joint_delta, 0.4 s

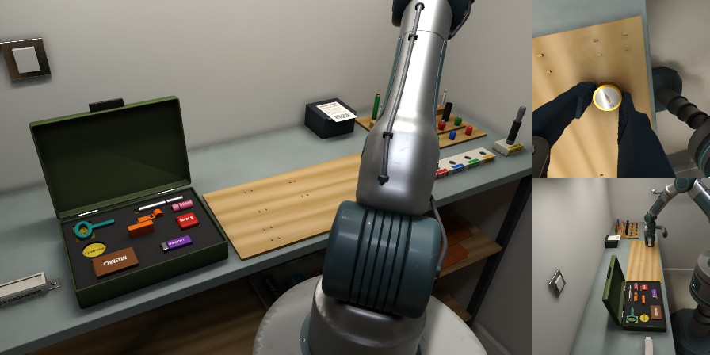R joints 44 48 95 -2 42 -104, 428 -397 887, -9 5 -99, -88 47 11, 43. Torso joints 244. Base. Camera -265 309 1572, 73 -37 -57, -44 -90 2

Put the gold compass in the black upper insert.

R478408539503552530498 B500500500
